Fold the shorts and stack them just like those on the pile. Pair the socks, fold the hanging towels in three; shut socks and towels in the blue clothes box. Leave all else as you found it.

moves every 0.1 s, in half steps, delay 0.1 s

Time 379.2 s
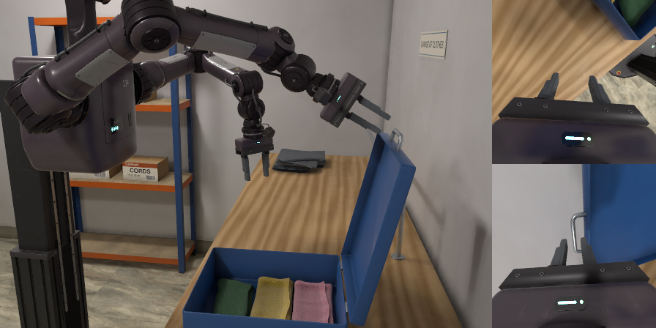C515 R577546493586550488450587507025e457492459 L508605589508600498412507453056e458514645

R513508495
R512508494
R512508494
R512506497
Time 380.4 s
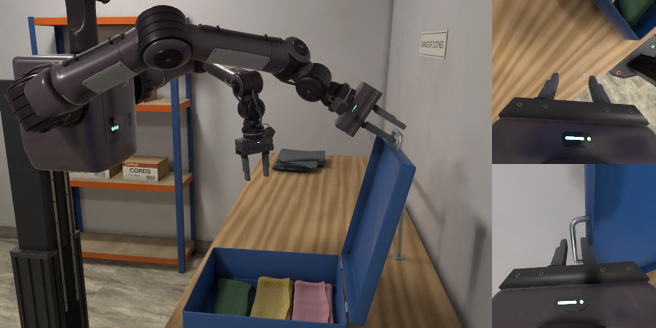C515 R584551492586550488450587507025e462500461 L508605589508600498412507453056e458514645

hold
R496498498500500500495
R496498498
hold
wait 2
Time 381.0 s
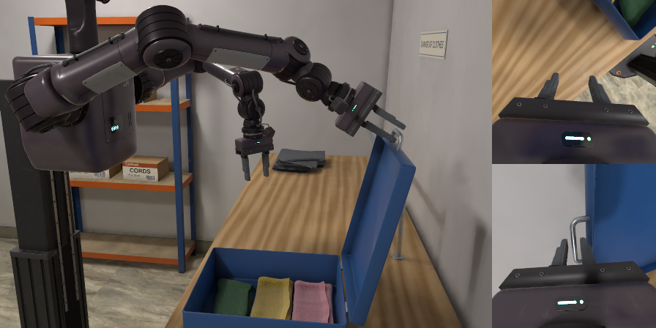C515 R584551492586550488450586507020e462500461 L508605589508600498412507453056e458514645

R496498498500500500495
hold
R496500498500500500496
hold
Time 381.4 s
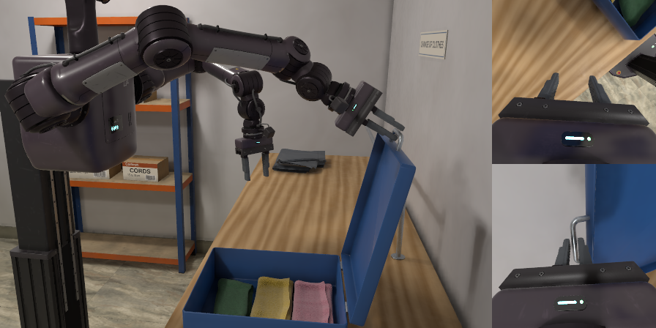C515 R584551493585550488450586507011e462500461 L508605589508600498412507453056e458514645

R497498496501500498497
hold
R497496496500500500500
hold
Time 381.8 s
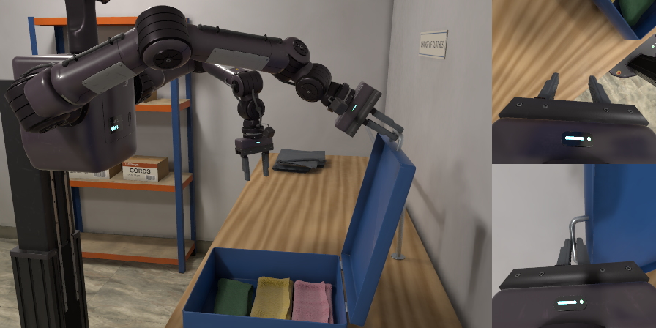C515 R584551493586550488450587508010e462500461 L508605589509600498412507453056e458514645

hold
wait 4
R493494497
R487494496497500496500
R479492497498500499500
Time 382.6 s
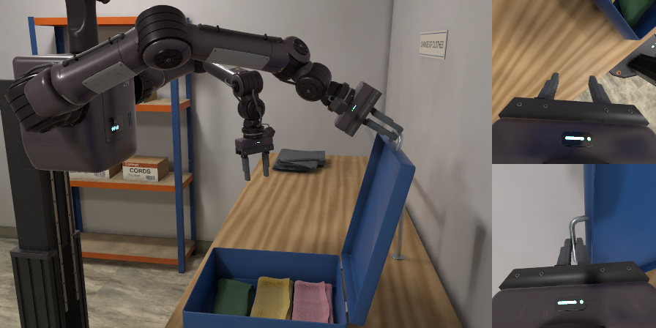C515 R584551493586550488450586508010e462500461 L508605589508600498412507453056e458514645

R472490498
R465490499499500502500
R458490500498500504500
R451490501497500505500
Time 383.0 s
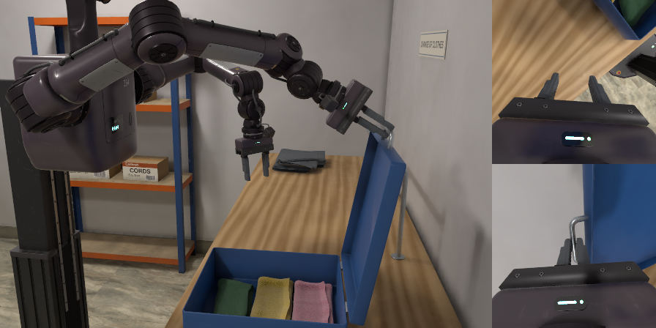C515 R578550493585551488450586508010e460497458 L508605589508600498412507453056e458514645

R444492502499500506500e485480490
R437494503499500506500e481478489
R431498504499500506500e482480487
R429502504498500508500
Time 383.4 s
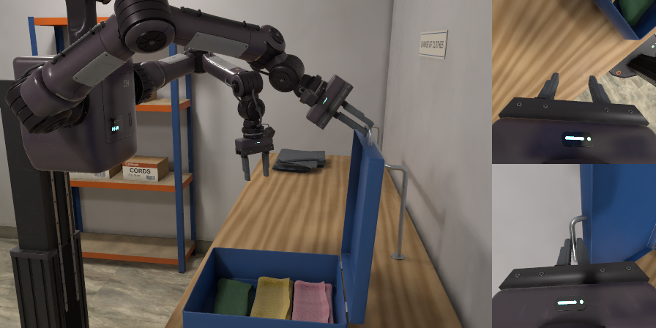C515 R567548495583554489446584508010e455492453 L508605589508600498412507453056e458514645

R431504504499500511500
R431508504499500511500
R431512504498500508500
R431516504498500508500e487488494
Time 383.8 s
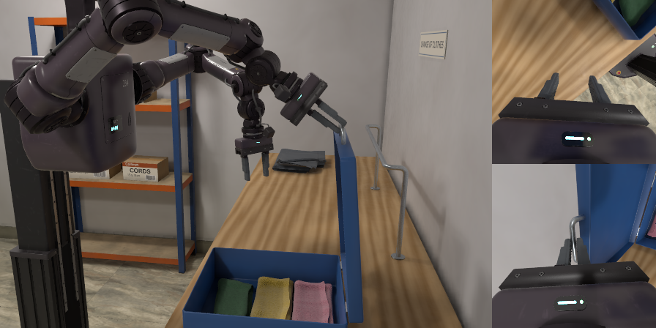C515 R552548497580559489442581509010e450489449 L508605589508600498412507453056e458514645

R431518504499500511500
R431522504499500511500
R433524505499500511500
R436528504499500511500
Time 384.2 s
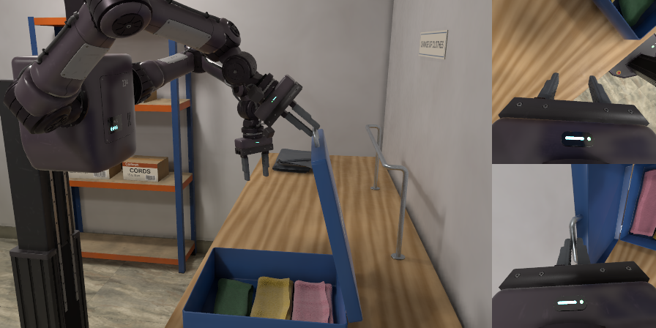C515 R538551499577563490438578509010e447486446 L508605589509600498412507453056e458514645

R437530505499500511500e496494500
R437534505499500511500
R437536505499500511500
R438538503499500511500
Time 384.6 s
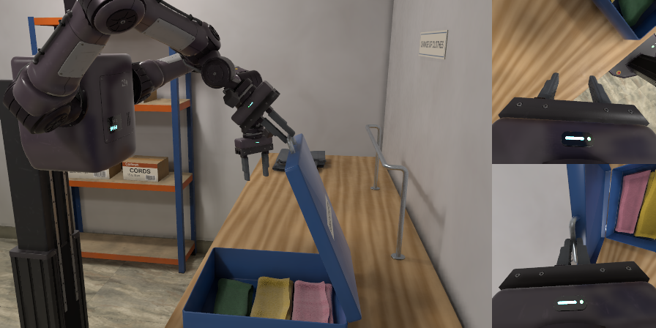C515 R524555501574567490434574510010e445485444 L508605589509600498412507453056e458514645

R442540505499500511500
R443542503499500511500e504500506
R445544504501500512500e497490514
R446546505501500512500e495484520
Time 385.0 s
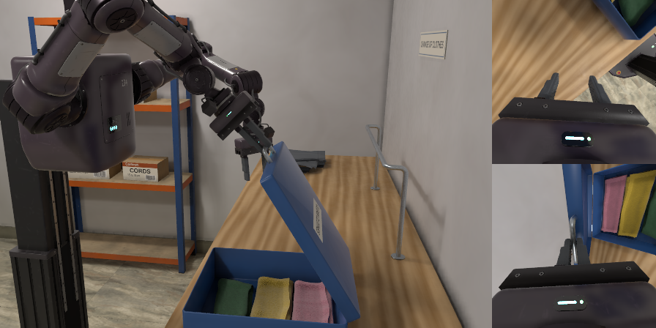C515 R511562502570571490430570510010e444484444 L508605589508600498412507453056e458514645

R446548505500500509500e503490517
R447550503500500509500e511502514
R449552504502500510500e516508512
R452554503502500510500
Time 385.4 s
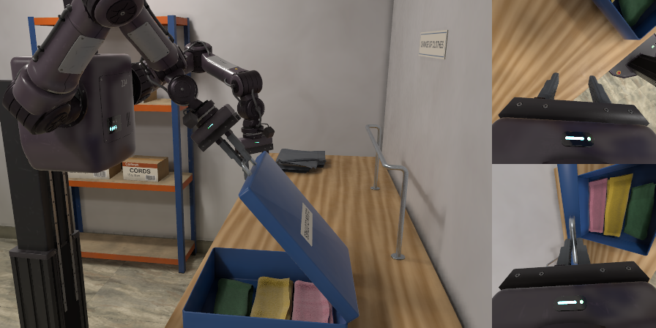C515 R499571504565575491426566510010e444482448 L508605589509600498412507453056e458514645

R454554502500500509500
R456554503500500509500
R456556503502500510500
R459558502503500508500
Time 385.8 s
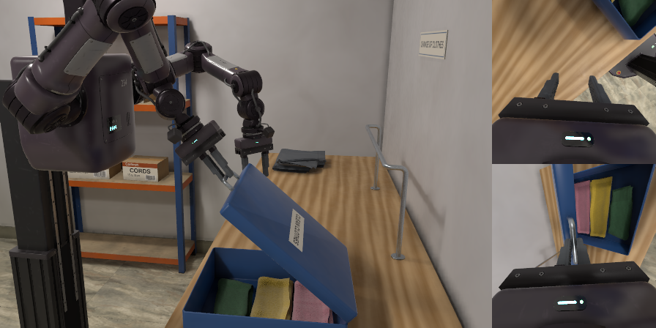C515 R489581505561579491422561511010e448484451 L508605589509600498412507453056e458514645

R461558503501500507500
R463558502501500507500e528522534
R463560502500500509500
R466560501500502509500
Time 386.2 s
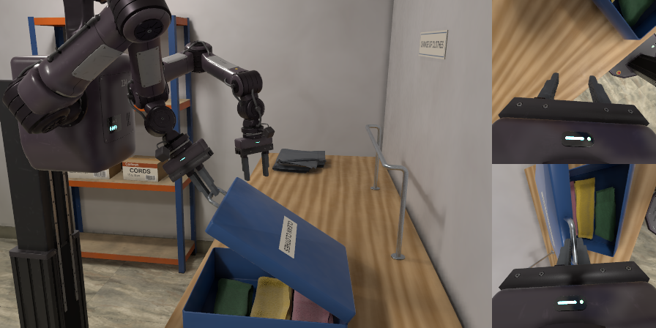C515 R480593507556582492418557511010e453488457 L508605589509600498412507453056e458514645

R468560502501502507500
R469562500503500508500
R470562501503500508500
R473562500501502507500e525542530
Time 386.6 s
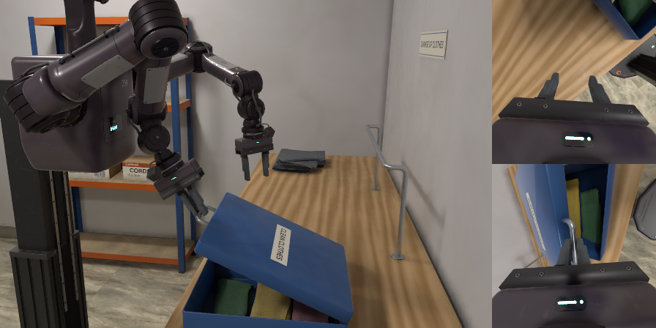C515 R473606508551586493415552511010e460495464 L508605589509600498412507453056e458514645

R475564501501502507500e524546527
R478562500501502507500e525558512
R480558499501502507500
R482556500501500507500
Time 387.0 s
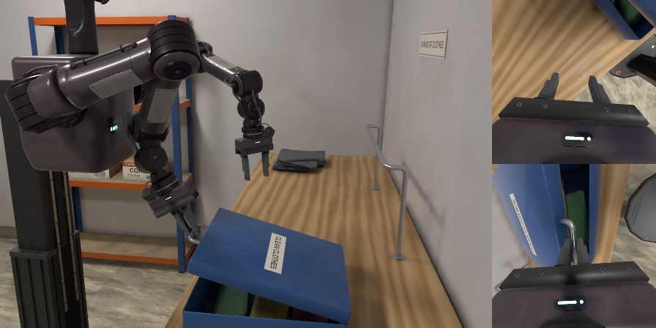C515 R468620508547588493413547512010e465506469 L508605589509600498412507453056e458514645

R483552498501500507500
R486548497502502505500
R487544498502502505500
R490540497502502505500
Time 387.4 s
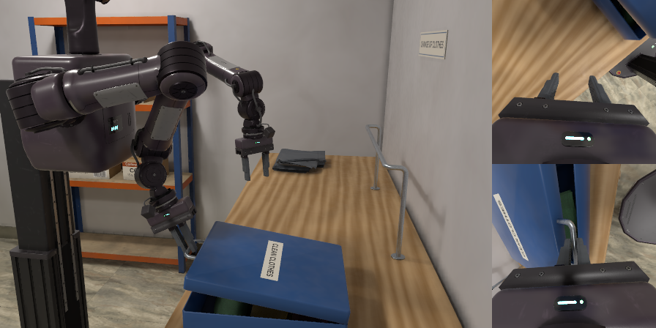C515 R466631509543590493411544512010e468515471 L508605589508600498412507453056e458514645

R490536497502502505500
R492532498
R493526497501500503500
R495514497
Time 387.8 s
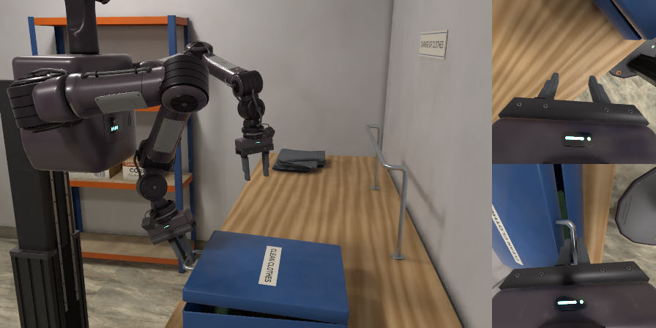C515 R465638509541591494410541512010e469522471 L508605589508600498412507453056e458514645

hold
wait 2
R495504497501504503500
R494508499503506504500e500500500
R494510499503504504500e500500500
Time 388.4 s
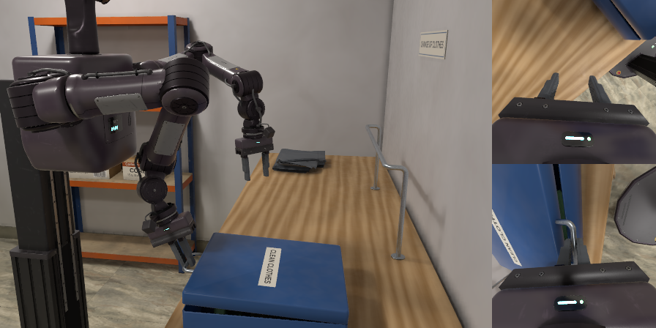C515 R464639509540592494409540512010e469523471 L508605589508600498412507453056e458514645

R494512499e501508498
R494512499
R494510499
R494508499501502503500
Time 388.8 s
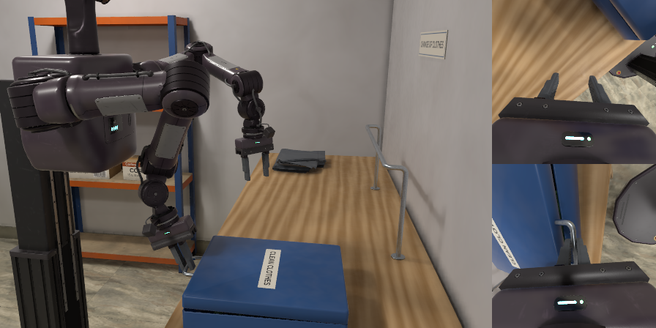C515 R464642509538592494409539513010e470524471 L508605589508600498412507453056e458514645

R494508499
R494508499e499510488
R494508499e500518482
R494506499e499520479
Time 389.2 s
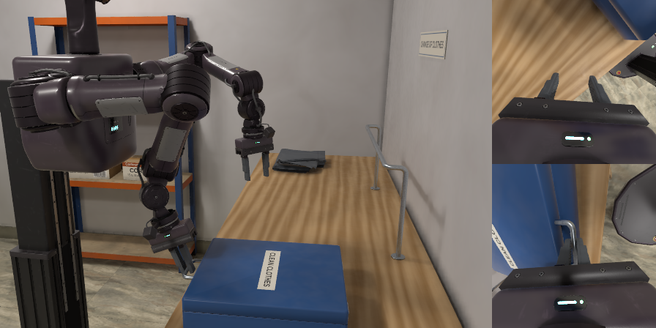C515 R464644509538593494408538513010e470526471 L508605589508600498412507453056e458514645

R496498498e501496503
hold
hold
hold
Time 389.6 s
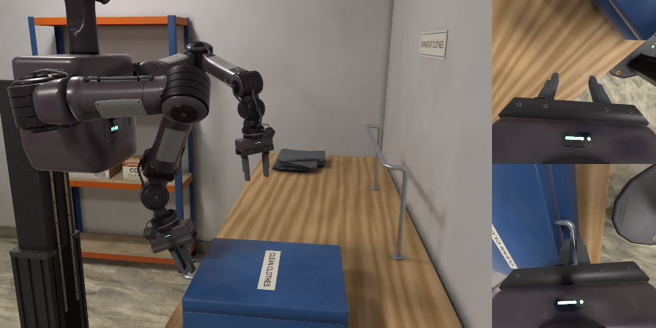C515 R464644509537593494408538513010e470527470 L508605589508600498412507453056e458514645

hold
hold
R494498499502502501506
hold
hold
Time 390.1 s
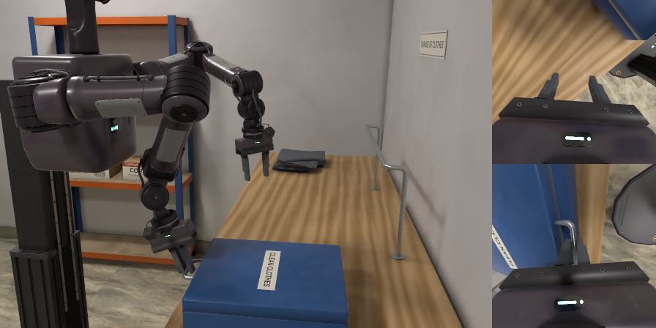C515 R464644509537593494408538513010e470526470 L508605589508600498412507453056e458514645

hold
R498500499500500500507
hold
hold
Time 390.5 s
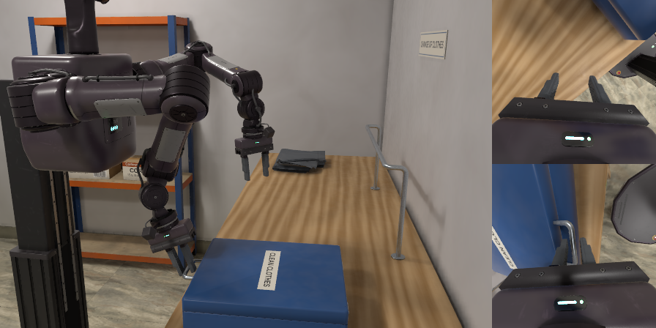C515 R463644509537593494408537514023e470526470 L508605589509600498412507453056e458514645

hold
R496496498
R494492499
R491484500
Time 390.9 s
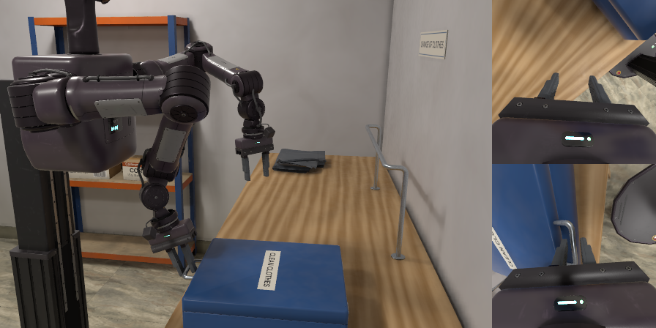C515 R464644509537593494408537514023e470526470 L508605589508600498412507453056e458514645

R488474501
R487466500
R484464501
R487462496502502501515 L496498498500500500508
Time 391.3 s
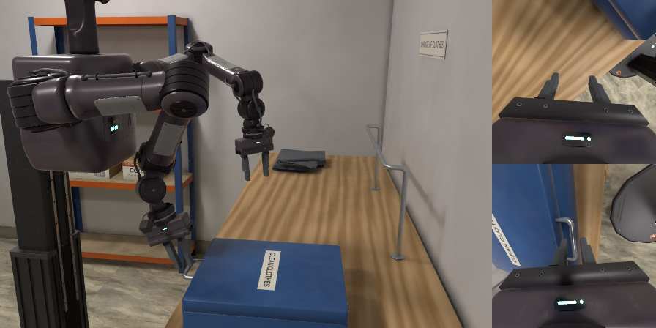C515 R462639509537593494408537514023e469524470 L508605589508600498412507453056e458514645

R493458477501504503500
R500456462502504505529e482450440 L497498496500500500517
R502456459502504505500
R502456459502504505540 L499498497500500500526
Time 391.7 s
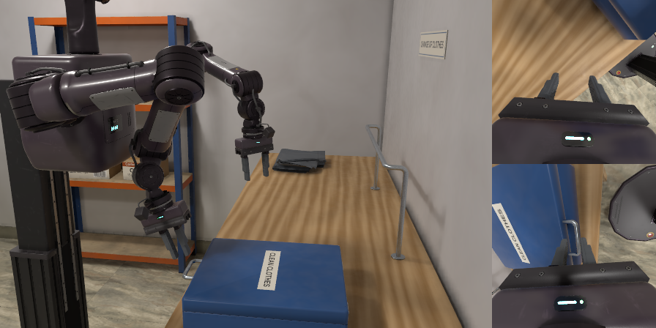C515 R460630505534594494408535516023e467516463 L508605589508600498412506453056e458514645

R501456461501504507532 L497498501
R503458457501506507527 L497498501501500498506
R505468449502506505500e451482409
R505476440503504504508e440510391 L496498498500500500505
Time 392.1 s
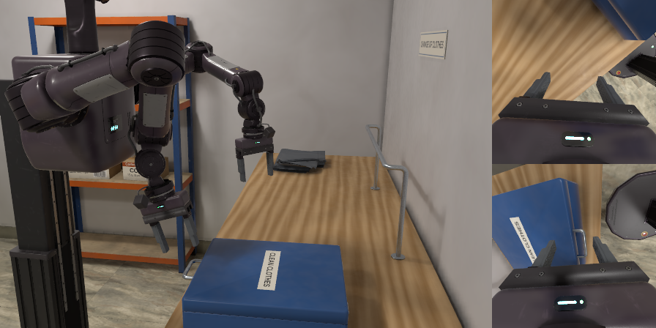C515 R462620496530595494407530520076e460506447 L508605589509600498412507453088e458514645

R507478435501504503500e432532385
R507478435501504503509e423540394 L497496496500500500506
R506478436503504504500e411540404
R506478436503506504509 L497498501500500500505
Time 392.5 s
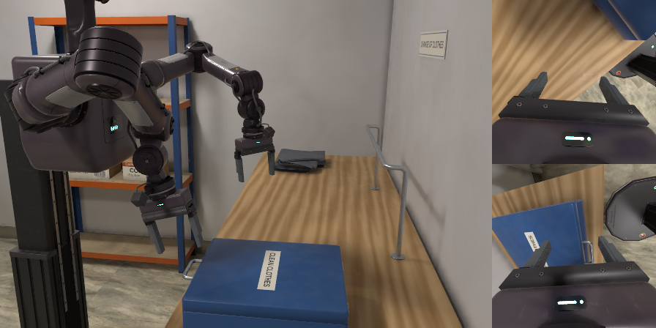C515 R464615483527596495407527523093e445511423 L508605589508600498412507453099e458514645

R506478436
R508478437501504503508 L497500501500500500506
R508478437501506503500
R506480447501504503500
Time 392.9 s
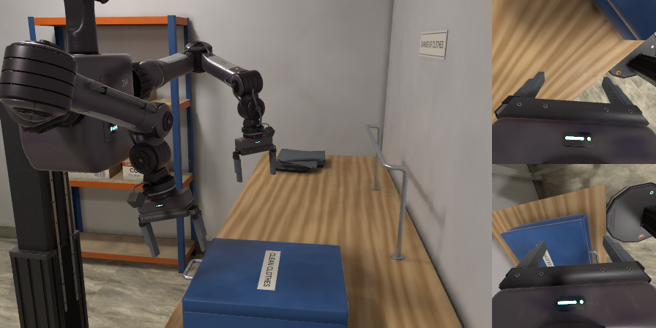C515 R465610469524597496407524527110e424515408 L508605589508600498412506453110e458514645

R501490471 L498498499
hold
hold
hold
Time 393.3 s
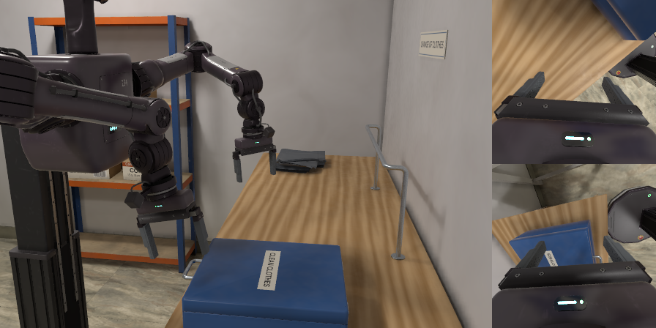C515 R466608462523597496407523528110e415517405 L508605589508600498412506453110e458514645

hold
R497498501
R499498502
hold
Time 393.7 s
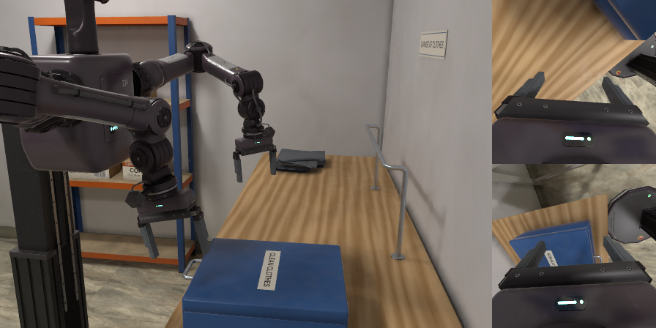C515 R466608462523597496407523528110e416517405 L508605589508600498412506453110e458514645

hold
hold
hold
hold
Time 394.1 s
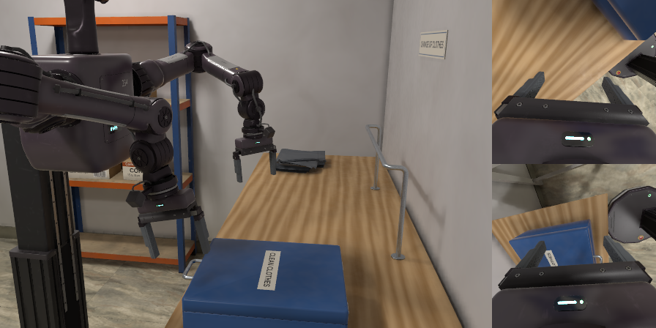C515 R467608462523597496407523528110e416517405 L508605589508600498412506453110e458514645

hold
hold
hold
hold
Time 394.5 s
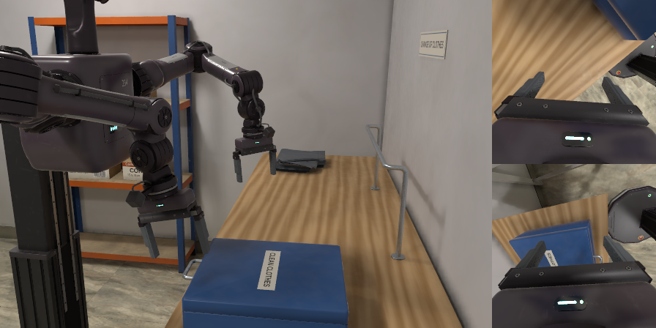C515 R467608462523597496407523528110e416517405 L508605589508600498412506453110e458514645

hold
hold
hold
hold
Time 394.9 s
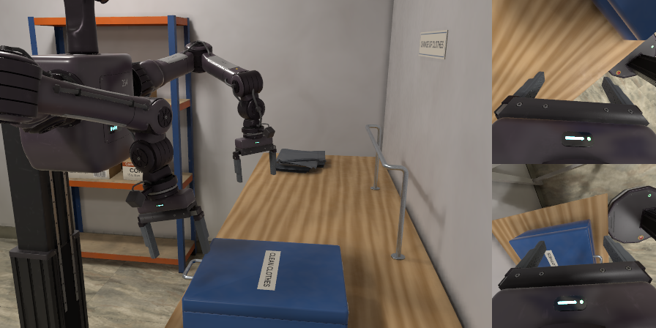C515 R467608462523597496407523528110e416517405 L508605589508600498412506453110e458514645

done
